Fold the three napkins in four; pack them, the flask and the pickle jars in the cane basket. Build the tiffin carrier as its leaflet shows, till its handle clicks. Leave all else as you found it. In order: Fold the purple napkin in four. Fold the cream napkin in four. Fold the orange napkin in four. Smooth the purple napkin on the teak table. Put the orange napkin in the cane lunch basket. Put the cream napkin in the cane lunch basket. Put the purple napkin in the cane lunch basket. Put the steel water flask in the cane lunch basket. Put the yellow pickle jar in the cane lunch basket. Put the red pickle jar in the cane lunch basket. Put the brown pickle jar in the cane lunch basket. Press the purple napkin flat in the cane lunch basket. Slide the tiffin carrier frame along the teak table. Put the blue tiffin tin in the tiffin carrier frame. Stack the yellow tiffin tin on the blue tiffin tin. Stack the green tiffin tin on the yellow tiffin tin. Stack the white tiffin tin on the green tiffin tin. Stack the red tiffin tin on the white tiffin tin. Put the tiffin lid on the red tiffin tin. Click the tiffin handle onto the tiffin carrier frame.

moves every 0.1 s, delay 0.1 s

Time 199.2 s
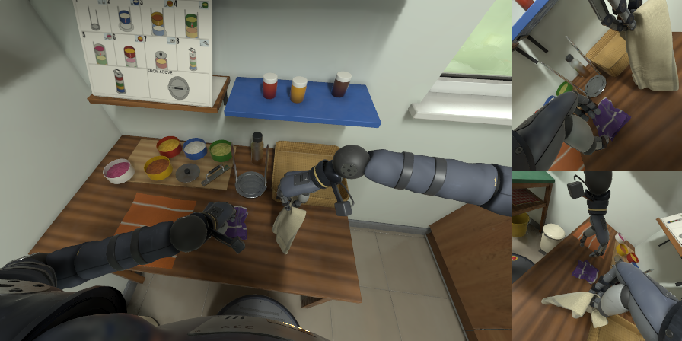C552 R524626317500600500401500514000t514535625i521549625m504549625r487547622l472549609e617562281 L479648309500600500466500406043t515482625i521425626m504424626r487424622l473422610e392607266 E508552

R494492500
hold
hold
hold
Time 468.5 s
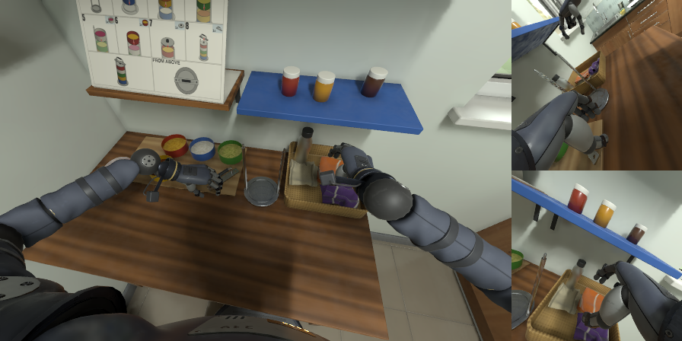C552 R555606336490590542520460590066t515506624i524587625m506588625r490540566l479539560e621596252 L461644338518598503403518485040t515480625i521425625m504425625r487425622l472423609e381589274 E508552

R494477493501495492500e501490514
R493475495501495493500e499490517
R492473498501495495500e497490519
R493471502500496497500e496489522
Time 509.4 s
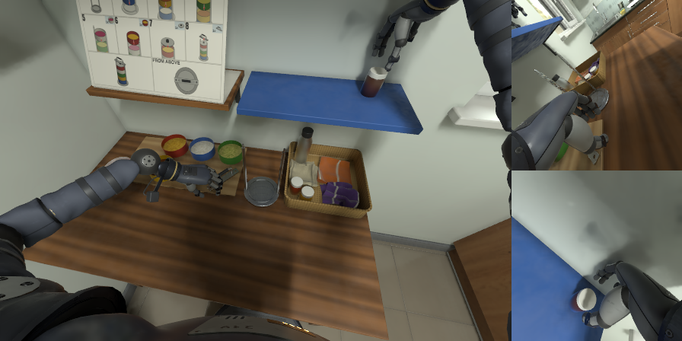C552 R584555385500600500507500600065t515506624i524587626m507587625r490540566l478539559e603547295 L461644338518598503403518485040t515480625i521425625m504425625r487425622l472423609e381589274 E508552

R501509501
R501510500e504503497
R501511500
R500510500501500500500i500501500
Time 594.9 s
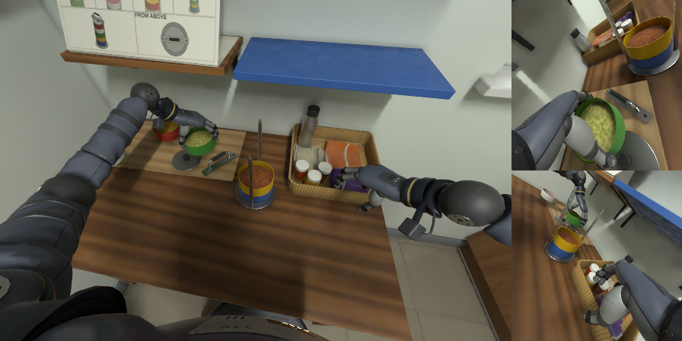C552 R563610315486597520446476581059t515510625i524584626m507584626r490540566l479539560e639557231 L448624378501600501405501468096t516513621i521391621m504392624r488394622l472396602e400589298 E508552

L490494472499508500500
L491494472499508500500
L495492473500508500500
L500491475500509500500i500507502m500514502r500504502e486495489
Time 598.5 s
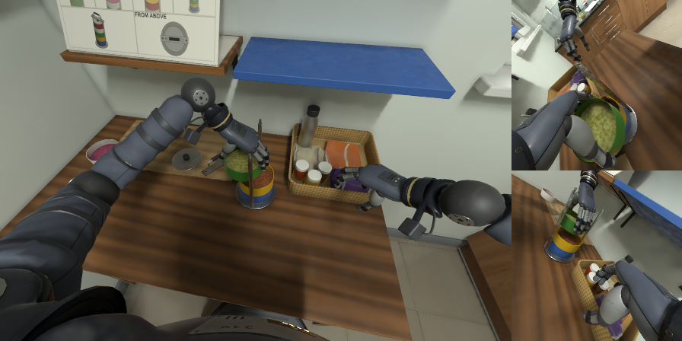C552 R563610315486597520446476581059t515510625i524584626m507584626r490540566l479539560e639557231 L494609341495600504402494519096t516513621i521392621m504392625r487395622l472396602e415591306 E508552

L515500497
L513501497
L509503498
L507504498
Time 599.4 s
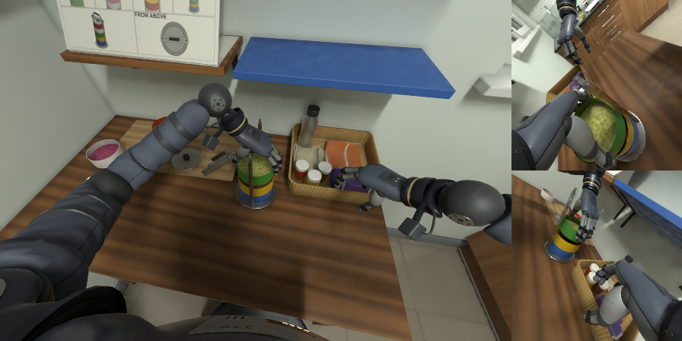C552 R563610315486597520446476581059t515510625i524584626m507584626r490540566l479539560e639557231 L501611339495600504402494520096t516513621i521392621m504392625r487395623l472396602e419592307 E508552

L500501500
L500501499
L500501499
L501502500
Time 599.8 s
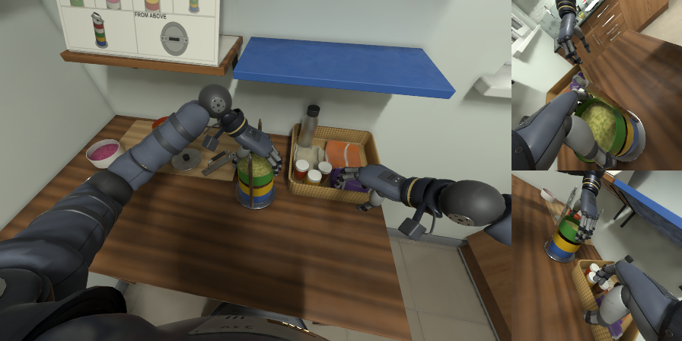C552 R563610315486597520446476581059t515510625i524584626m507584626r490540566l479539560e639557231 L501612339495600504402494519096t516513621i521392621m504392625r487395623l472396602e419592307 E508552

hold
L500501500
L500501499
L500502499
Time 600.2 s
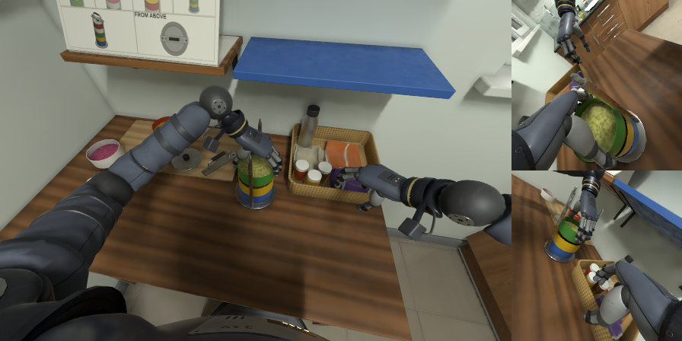C552 R563610315486597520446476581059t515510625i524584626m507584626r490540566l479539560e639557231 L501613339495600504402494520096t516513621i521393621m504392625r487395623l472396602e419593307 E508552

L500502500
L499502500
L500502499
L500503499
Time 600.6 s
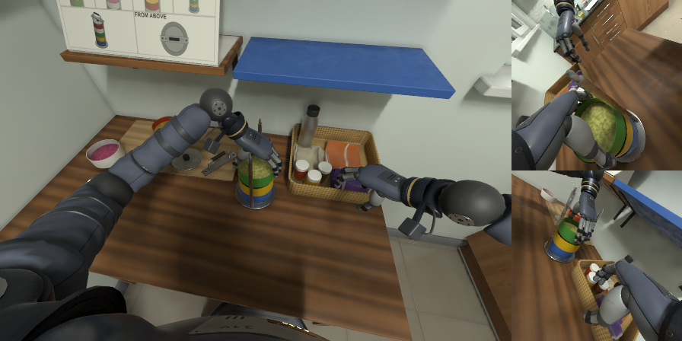C552 R563610315486597520446476581059t515510625i524584626m507584626r490540566l479539560e639557231 L501614339495600504402494519096t516513621i521393621m504392625r487395623l472396602e419593306 E508552

L500502499
L500502500
L500502500
L500502500
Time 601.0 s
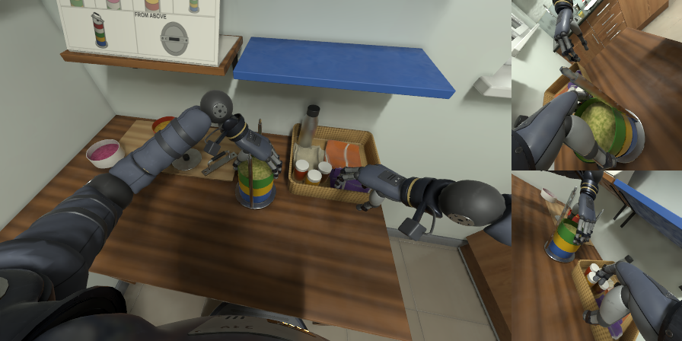C552 R563610315486597520446476581059t515510625i524584626m507584626r490540566l479539560e639557231 L501616339495600504402494519096t516513621i521393621m504392625r487395623l472396602e419594306 E508552

L500502500
L500503500
hold
hold
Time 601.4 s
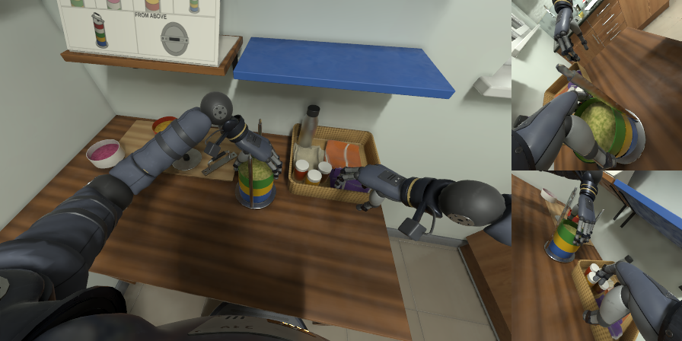C552 R563610316486597520446476580059t515510625i524584626m507584626r490540566l479539560e639557231 L502616339496600504402495519096t516513621i521392621m504392625r487395623l472396602e419594306 E508552

L500499500500500500500
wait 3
L500500500t497490502i500504502m500513502r501505501
Lt499496501i500501501m500505501r501502501
Lt500501500i500500499m500499500r500499500
Lt500502499i500499499m500498499r500498499l500498499
Lt500503498i500497498m500497498r500497498l500496498
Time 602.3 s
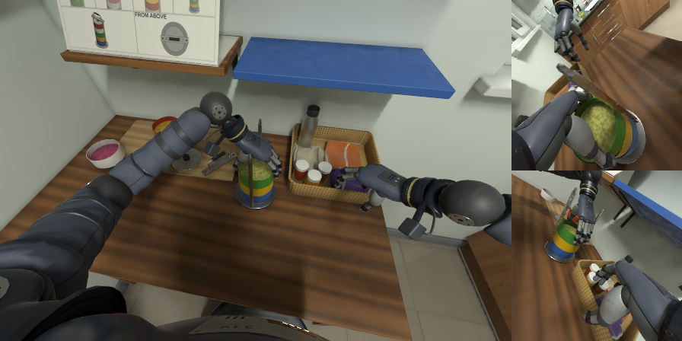C552 R563610316486597520446476580059t515510625i524584626m507584626r490540566l479539560e639557231 L501616339496600504402495519096t516515621i521391621m504390625r487393622l472396602e419594306 E508552

hold
Li500498499
L500500500t499502499m500495496r500494496l500495497
Lt499503499i500497499m500494495r500492495l501495496
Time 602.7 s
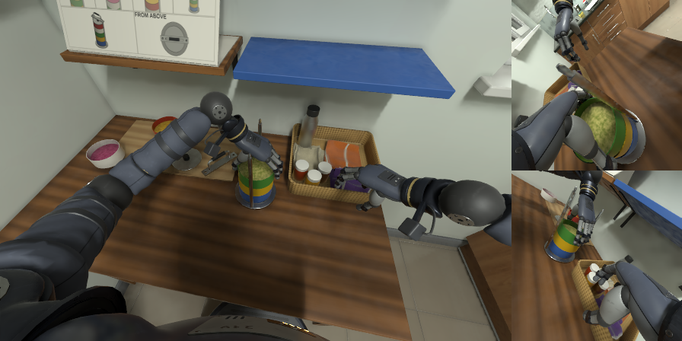C552 R563610316486597520446476581059t515510625i524584626m507584626r490540566l479539560e639557231 L501616339496600504402495519096t516517619i521388619m504388623r487391621l472394601e419594306 E508552

Lt499508497i500493497m500492494r500490493l500491493
Lt499508497r500493495l500492494
Lt498506497
Lt497502498i500498499r500498499
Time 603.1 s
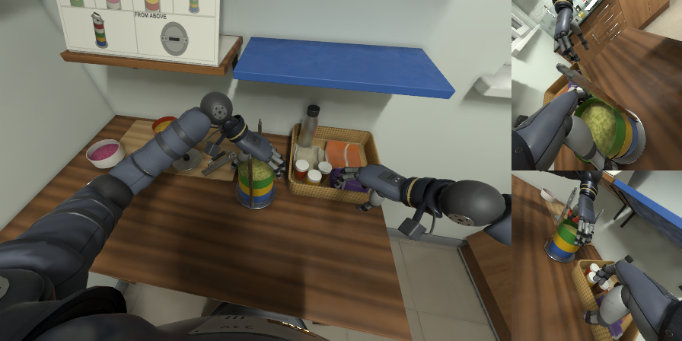C552 R563610316486597520446476581059t515510625i524584626m507584626r490540566l479539560e639557231 L501616339496600504402495519096t515525617i521382617m504380617r487381613l472384594e419594306 E508552

Lt500501499
hold
hold
hold
L499493499
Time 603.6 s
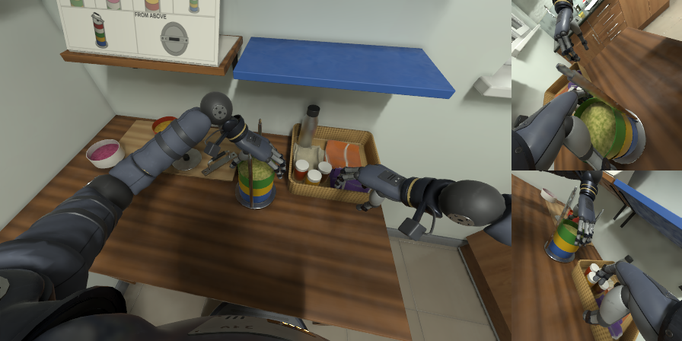C552 R563610316486597520446476581059t515510625i524584626m507584626r490540566l479539560e639557231 L502616339496600504402495519096t515526615i521381616m504379617r487379613l472384594e419594306 E508552

L499484499
L497479501499501499500
L493478503497501498500
L486482505497500497500
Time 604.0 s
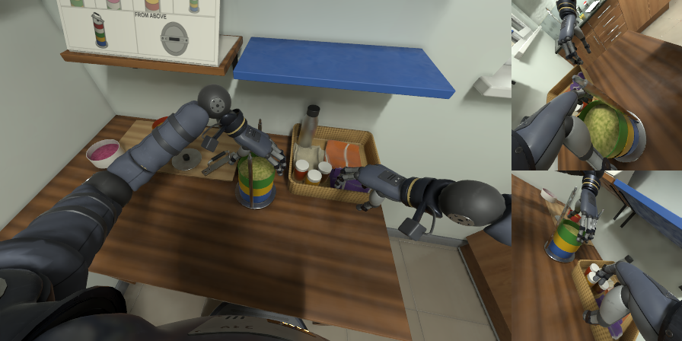C552 R563610316486597520446476581059t515510625i524584626m507584626r490540566l479539560e639557231 L500609339497600503402496520096t515526615i521381616m504379617r487379613l472384594e418591308 E508552

L479488506497500498500
L474494506498500499500
L472496506
L480499504
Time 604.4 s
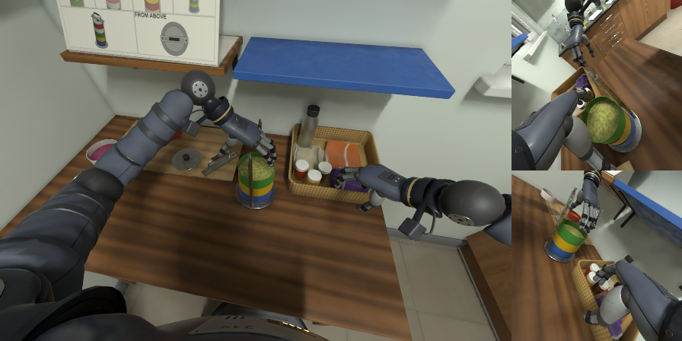C552 R563610315486597520446476580059t515510625i524584626m507584626r490540566l479539560e639557231 L491605342499600500402500520096t515526615i521381616m504379617r487379613l472384594e412589306 E508552

hold
hold
L501500500500500500500
L499500500
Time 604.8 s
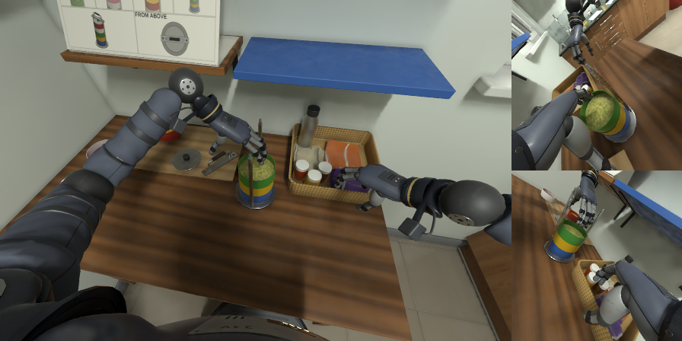C552 R563610315486597520446476581059t515510625i524584626m507584626r490540566l479539560e639557231 L488605343499600500402499520096t515526615i521381616m504379617r487379613l472384594e411589305 E508552

L489498502
L476496504
L468497506500498499500
L466500507500496499500t500501499i500499499r500499499l499498498
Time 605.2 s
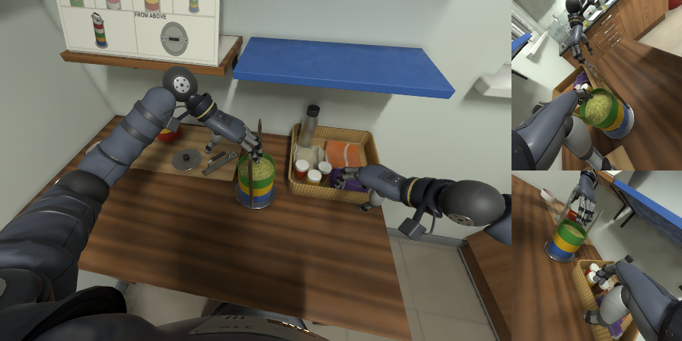C552 R563610315486597520446476581059t515510625i524584626m507584626r490540566l479539560e639557231 L481603344500600500402500520096t515526615i521381616m504379617r487379613l472384594e405588303 E508552

L465502507500493500500
L465503508500491500500i500499499m500499499
L464504508500489500500
L463505507500488501500
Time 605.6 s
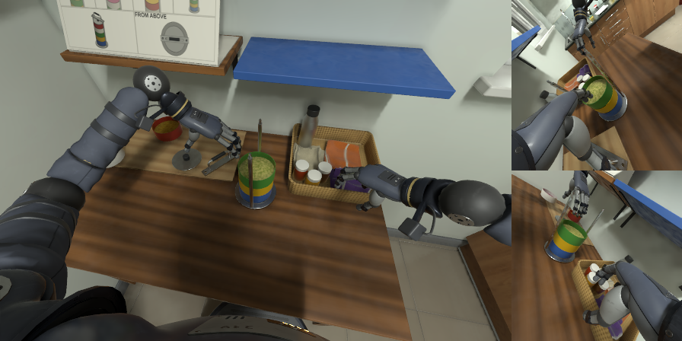C552 R563610315486597520446476580059t515510625i524584626m507584626r490540566l479539560e639557231 L466604347501600500400501509096t515527614i521380615m504379616r487378612l472384594e395587296 E508552

L463505508500488501500
L463505509500487500500
L464506510500486500500
L464506510500485500500
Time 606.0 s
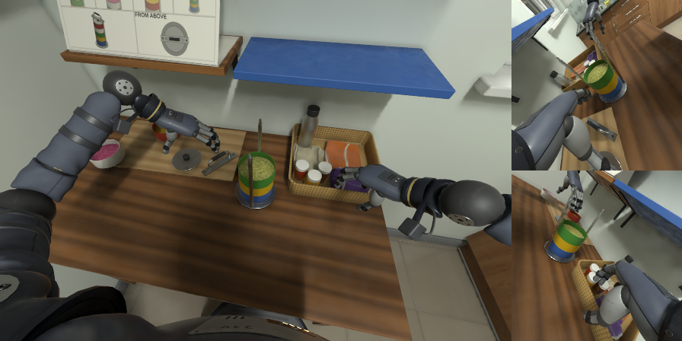C552 R563610316486597520446476580059t515510625i524584626m507584626r490540566l479539560e639557231 L450607351500600500401500489096t515527614i521380615m504379616r487378612l472384594e386584287 E508552

L463506510500484500500
L463507510500484500500
L463507511500485501500
L463506511500485501500
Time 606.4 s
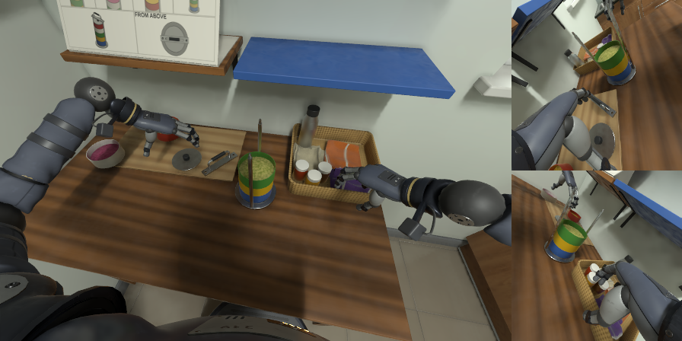C552 R563610316486597520446476580059t515510625i524584626m507584626r490540566l479539560e639557231 L434610356501600500406501466096t515527614i521380615m504378616r487378612l472384594e380582280 E508552

L463506511500484500500
L464507510500484500500
L464507510500485500500
L464507510500485501500
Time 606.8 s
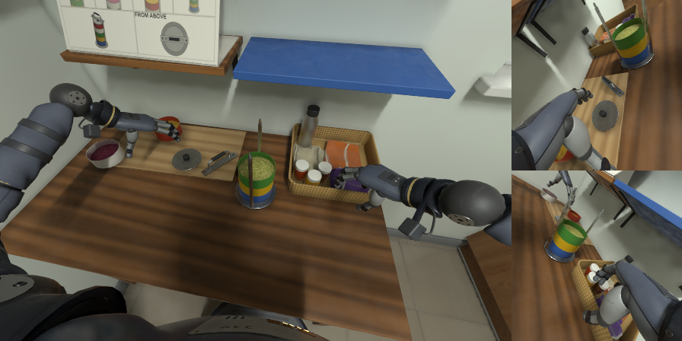C552 R563610316486597520446476580059t515510625i524584626m507584626r490540566l479539560e639557231 L418613360501600500417500445096t515527614i521380615m504378616r487378612l472384594e376579275 E508552

L464506511500485501500
L465506510500485500500
L466506510501486500500
L466507510500486501500
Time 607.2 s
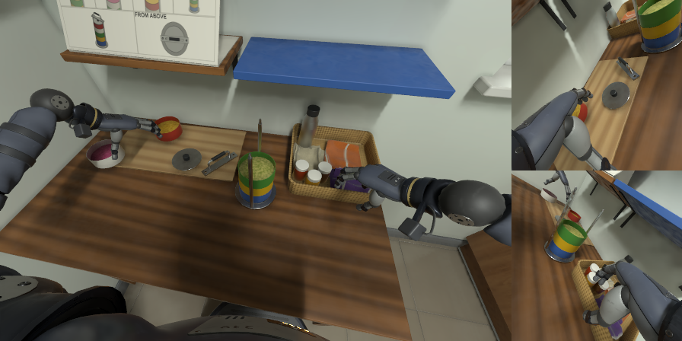C552 R563610315486597520446476581059t515510625i524584626m507584626r490540566l479539560e639557231 L404615364501600499429500429096t515527614i521380615m504378616r487378612l472384594e374577272 E508552

L467507510500486501500e498495499
L469507510500486500500
L470506510500487500500
L470506510500487500500
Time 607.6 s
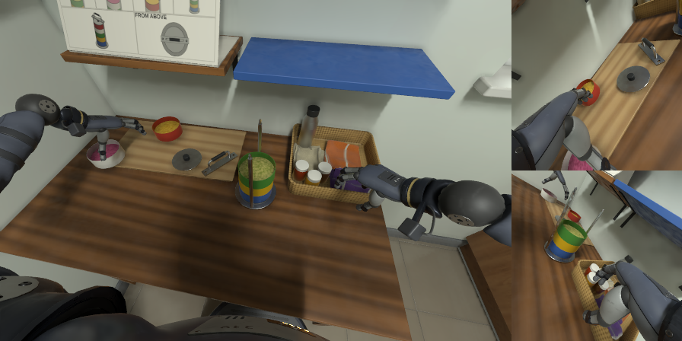C552 R563610316486597520446476580059t515510625i524584626m507584626r490540566l479539560e639557231 L388619369501600499448500415096t515527614i521380615m504378616r487378612l472384594e374576272 E508552

L471506510501487501500
L472506509500488501500
L474506508500489500500
L475506508500489500500
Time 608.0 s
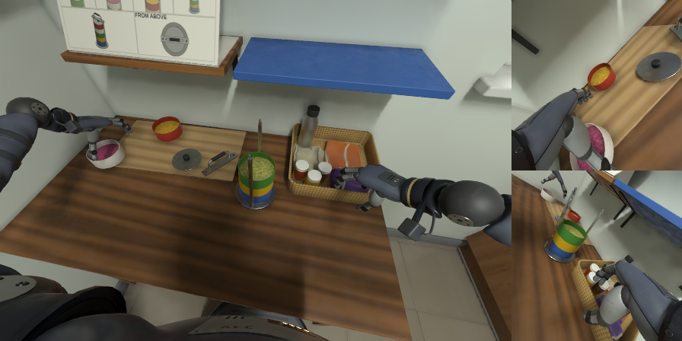C552 R563610316486597520446476581059t515510625i524584626m507584626r490540566l479539560e639557231 L375621374501600499465500406096t515527614i521380615m504378616r487378612l472384594e375577275 E508552

L476505508500489501500
L477505507500490501500
L478507506501491501500
L480508505501492500500
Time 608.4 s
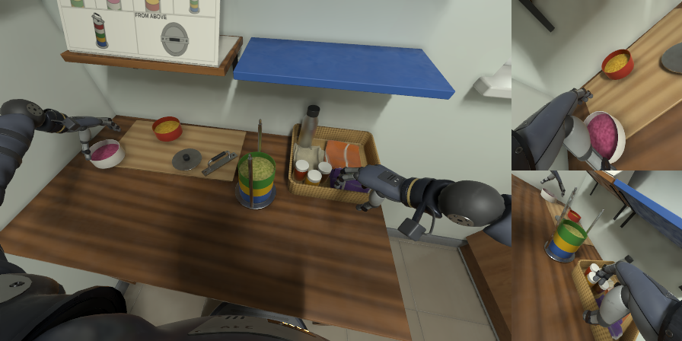C552 R563610315486597520446476581059t515510625i524584626m507584626r490540566l479539560e639557231 L365624377501600500480500402096t515527614i521380615m504378616r487378612l472384594e377578278 E508552

L488506503500495500500
hold
L499500500
hold
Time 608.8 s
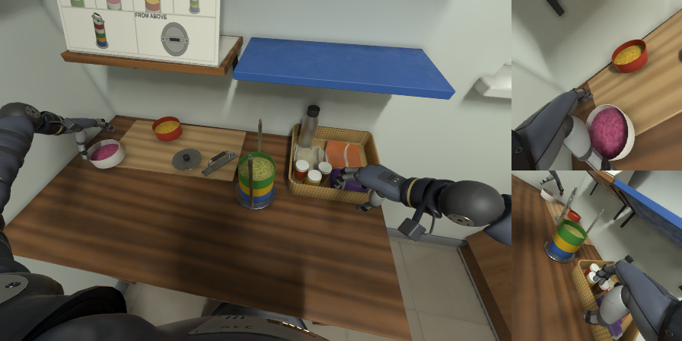C552 R563610315486597520446476581059t515510625i524584626m507584626r490540566l479539560e639557231 L360626378501600500486500401096t515527614i521380615m504378616r487378612l472384594e378578279 E508552

hold
L501503500
L501507499
L501510498
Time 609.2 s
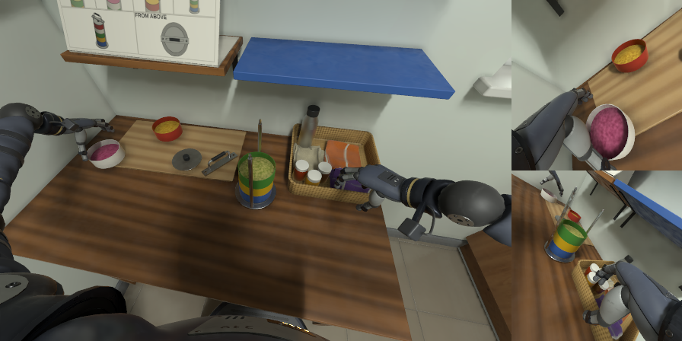C552 R563610316486597520446476581059t515510625i524584626m507584626r490540566l479539560e639557231 L360627378500600500486500401096t515527614i521380615m504378616r487378612l472384594e378579279 E508552

L501511498500499501500m500501500r500501501
L501513499
L501514499t500498501i500501501m500502501r500502501l500499499
L501513499t500496502m500501500
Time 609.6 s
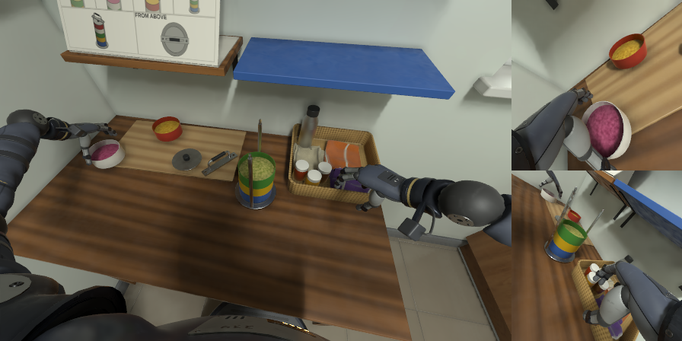C552 R563610316486597520446476581059t515510625i524584626m507584626r490540566l479539560e639557231 L361632377500600500487500401096t515527614i521380615m504379616r487379613l472384594e379581279 E508552

L501512500t500498501m500501501r500502501l500501500
L500511500t500496502i500502501
L500510500t500501500r500500501
L500507500t500496501i500503501r500500501l499498498
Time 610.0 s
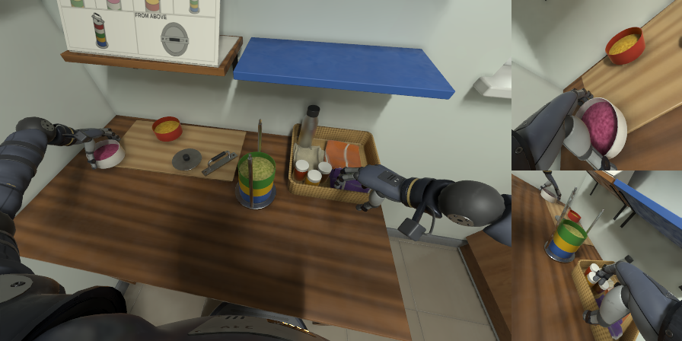C552 R563610316486597520446476581059t515510625i524584626m507584626r490540566l479539560e639557231 L361637377500600500487500401096t515523616i521381616m504380617r487381614l473387596e380583279 E508552

Lt501494503i500504502m500501501r500504503l499501501
Lt500495502i500502501m500501500
Li500502502m500501501r500505503
Lm500501500
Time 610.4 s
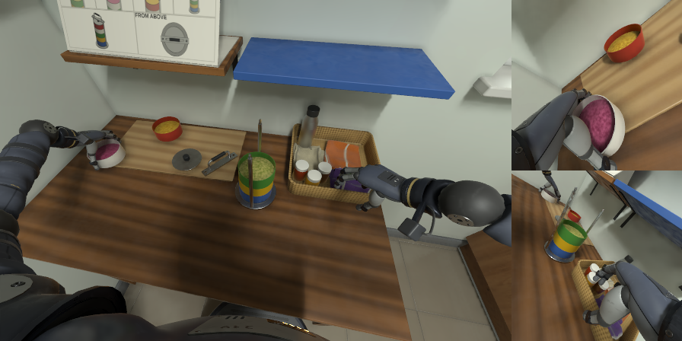C552 R563610316486597520446476580059t515510625i524584626m507584626r490540566l479539560e639557231 L361638377500600500487500401096t515520618i521384617m504381617r487384616l472389598e380583279 E508552

Li500503502m500501501l500501500
Lt501498501i499504502m500502501r500502501l500501501
Lr500502501l500502501
Lt501497501m500502501
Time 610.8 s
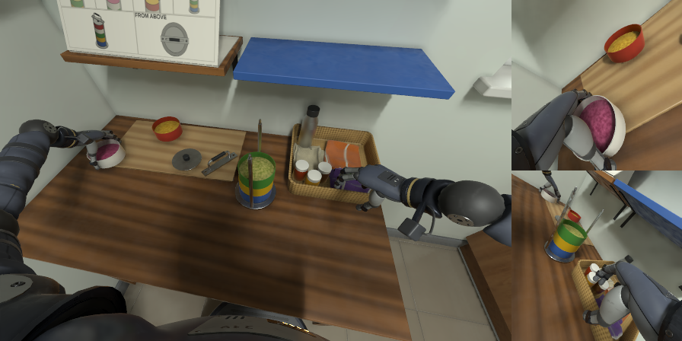C552 R563610316486597520446476581059t515510625i524584626m507584626r490540566l479539560e639557231 L361638377500600500487500401096t515519618i521385619m504383618r487387618l472391599e380583279 E508552

Lt500497502i500503501
Lr500501501
hold
Li500503502m500501501r500501501l500501501
Lt501496501
Li500504502r500501500
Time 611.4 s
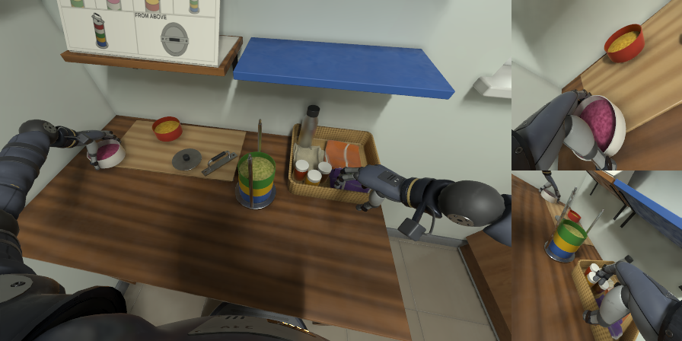C552 R563610316486597520446476580059t515510625i524584626m507584626r490540566l479539560e639557231 L361638377500600500487500401096t515517619i521385619m504385620r487390620l472392600e380583279 E508552

hold
hold
hold
Lt499499500i500505502m500501500
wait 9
Li500502501
Lt500499500i500501500
Lt499501500i500499499m500499499r500499499l500499499
Lt501503499i500498498m500497498r500497498l500497498
Lt499503499
hold
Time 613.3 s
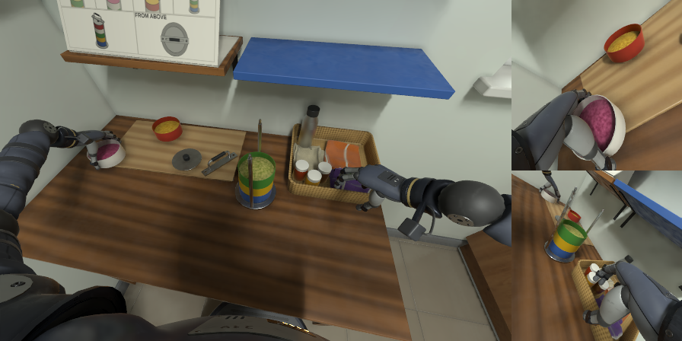C552 R563610316486597520446476581059t515510625i524584626m507584626r490540566l479539560e639557231 L361638377500600500487500401096t515519618i521384617m504384618r487388618l472390598e380583279 E508552

Lt500501500
L500498500500501500500t498500500
hold
L500498501t500500499r500499500
L499498501t501503498i500499500m500499500r500494497l500494495
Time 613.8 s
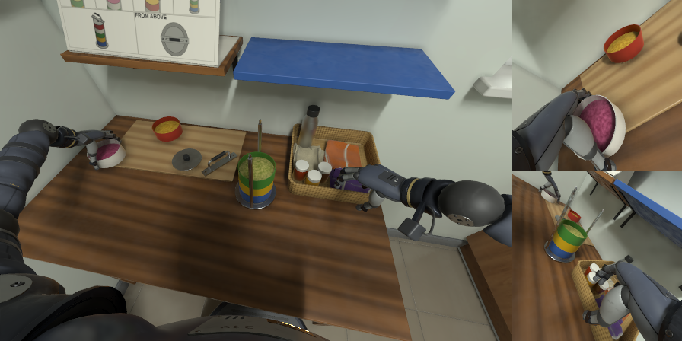C552 R563610316486597520446476581059t515510625i524584626m507584626r490540566l479539560e639557231 L361638377500600500486500401096t512519618i521383617m504383618r487387618l472389598e381583280 E508552

L500499500t502504498
Lt502504499i500499500
Lt501499502i500503503m500504503r500506503l500505504
Lt501496503i500504503r500506504l500505504
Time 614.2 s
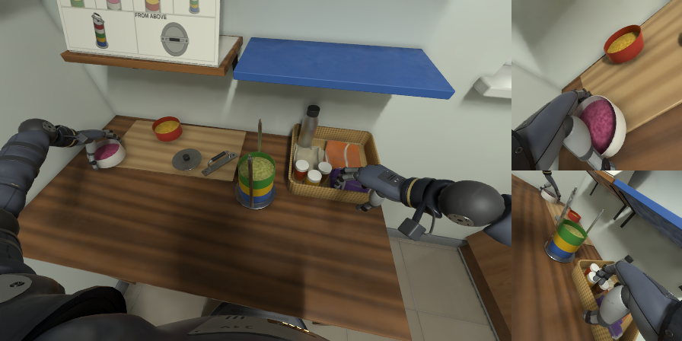C552 R563610316486597520446476581059t515510625i524584626m507584626r490540566l479539560e639557231 L361638377500600500486500401096t515523616i521382617m504382618r487381615l472384593e381583280 E508552

Li500505503m500504503r500506503l500505504
Lt500496502i500501500m500504503r500505503l500504503
Lt500502499m500504503r500505503l500505504
Lm500505503
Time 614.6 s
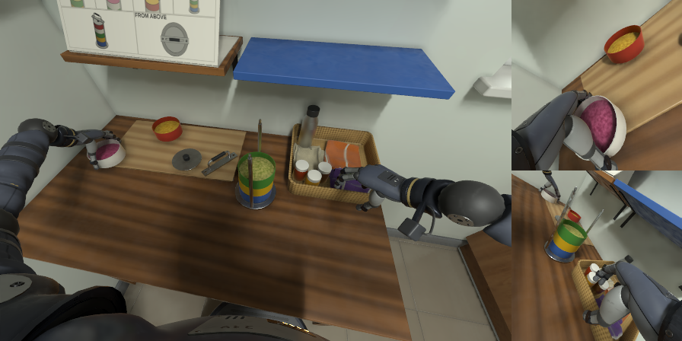C552 R563610316486597520446476581059t515510625i524584626m507584626r490540566l479539560e639557231 L361638377500600500486500401096t515520619i521384618m504388622r487389619l472391599e380583280 E508552

L500500500m500506503r500505502l500506504
Lm500506502r500506501l500505503
Lt500490503i500503501m500502500r500500499l500501500
Lt500481506i500508503m500504500r500498499l500498499
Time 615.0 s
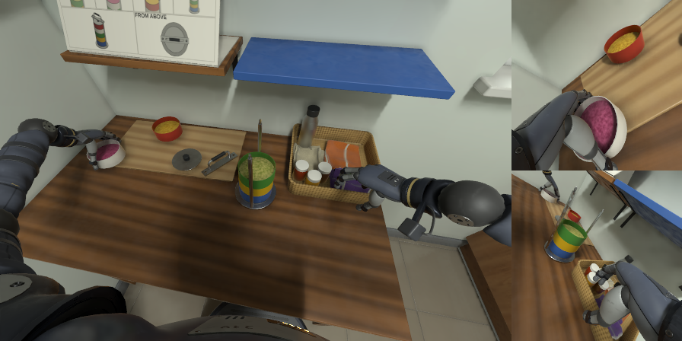C552 R563610315486597520446476581059t515510625i524584626m507584626r490540566l479539560e639557231 L361638377499600500486500401096t515523618i521384618m504392625r487396622l472397603e380583280 E508552

Lt500473506i499512504m500506500
Li499511504m500511501
Lt500482504i499512504m500514502r500500501
Lm501515502
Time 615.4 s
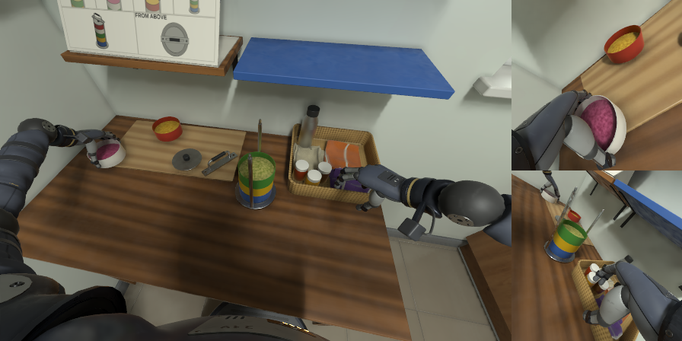C552 R563610316486597520446476580059t515510625i524584626m507584626r490540566l479539560e639557231 L361637377499600499486499401096t516512622i521387619m503390624r487392621l472395602e380583280 E508552

Lt499484503l500501500
Lt498483503m501515502
Lr500505501
hold
hold
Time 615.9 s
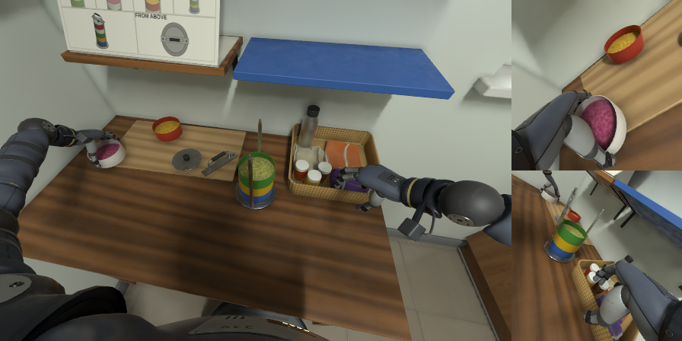C552 R563610316486597520446476580059t515510625i524584626m507584626r490540566l479539560e639557231 L361637378499600499486499401096t515513622i521387619m504390624r487393622l472396602e380583280 E508552

Lt498484503i500513505m501516502r500502501
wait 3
L500493500
L500486500t497485503r501503501
L502480500
L505478498501502499500
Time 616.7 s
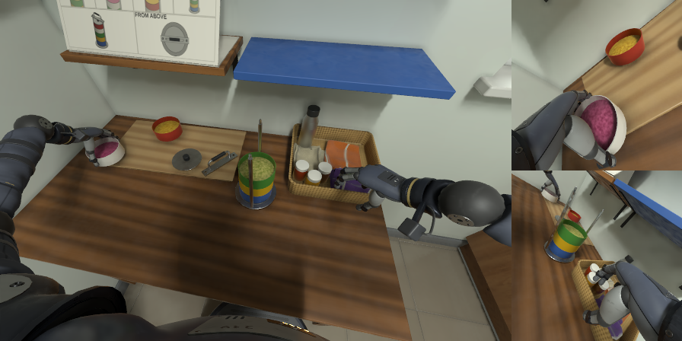C552 R563610315486597520446476581059t515510625i524584626m507584626r490540566l479539560e640557231 L361633377500600499486499401096t515513622i521387619m504390624r487393622l472396602e379581278 E508552

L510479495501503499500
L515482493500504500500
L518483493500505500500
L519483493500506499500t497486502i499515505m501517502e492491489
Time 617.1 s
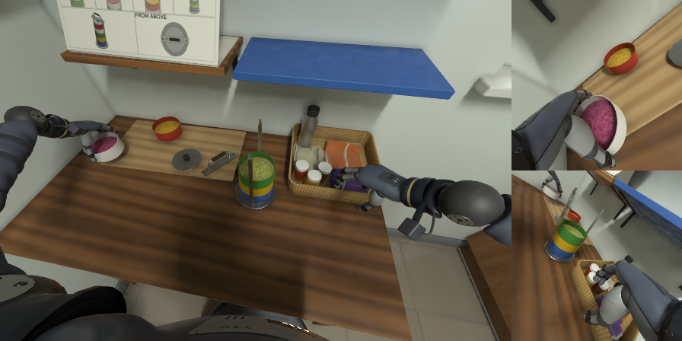C552 R563610315486597520446476581059t515510625i524584626m507584626r490540566l479539560e640557231 L367625375500600500480500402096t515513622i522386619m504390624r488393622l472396602e376578274 E508552

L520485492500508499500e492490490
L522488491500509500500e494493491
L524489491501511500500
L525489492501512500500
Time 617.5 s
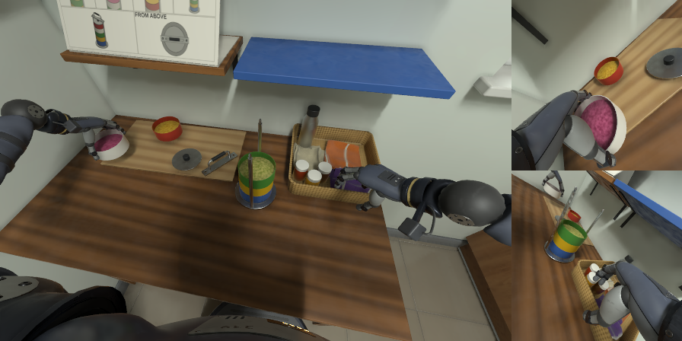C552 R563610315486597520446476581059t515510625i524584626m507584626r490540566l479539560e639557231 L376620371500600501467501406096t515512622i521386619m504390624r488393622l472396602e373575270 E508552

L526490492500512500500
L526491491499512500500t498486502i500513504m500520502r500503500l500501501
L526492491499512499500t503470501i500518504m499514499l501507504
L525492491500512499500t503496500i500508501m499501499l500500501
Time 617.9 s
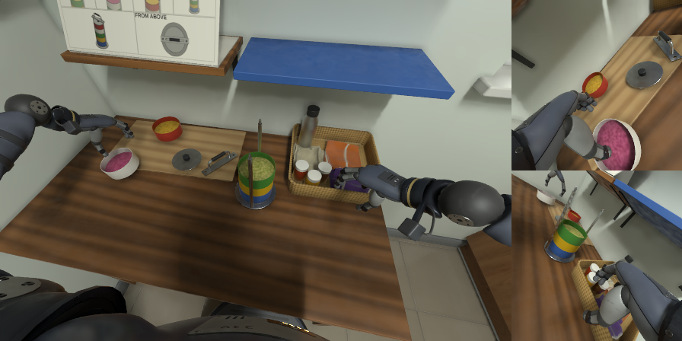C552 R563610316486597520446476581059t515510625i524584626m507584626r490540566l479539560e639557231 L388616368500600500450501413072t513494625i521404625m504411626r488397622l472397603e372574269 E508552

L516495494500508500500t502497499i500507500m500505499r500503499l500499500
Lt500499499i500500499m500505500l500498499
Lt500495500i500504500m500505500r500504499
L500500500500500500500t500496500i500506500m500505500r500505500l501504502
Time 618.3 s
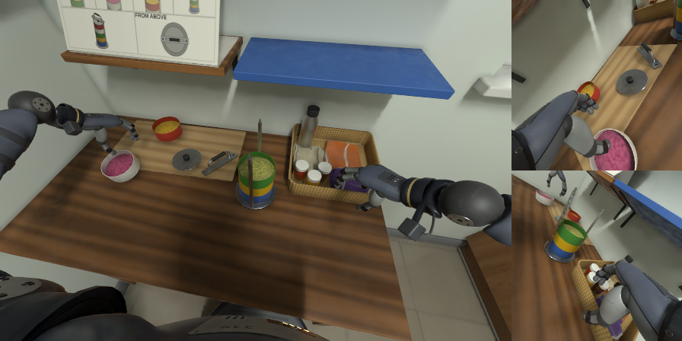C552 R563610316486597520446476581059t515510625i524584626m507584626r490540566l479539560e639557231 L392614366500600500444501417057t515486624i521412625m504417625r488400621l472399604e372574269 E508552

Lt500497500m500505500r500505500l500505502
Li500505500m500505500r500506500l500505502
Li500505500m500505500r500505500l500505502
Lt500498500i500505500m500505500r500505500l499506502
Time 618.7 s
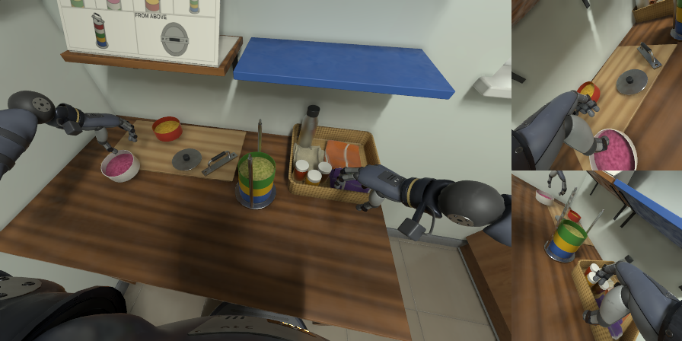C552 R563610316486597520446476580059t515510625i524584626m507584626r490540566l479539560e639557231 L392614366500600501444501417048t515484624i521419625m504422625r488407621l473408608e372574269 E508552

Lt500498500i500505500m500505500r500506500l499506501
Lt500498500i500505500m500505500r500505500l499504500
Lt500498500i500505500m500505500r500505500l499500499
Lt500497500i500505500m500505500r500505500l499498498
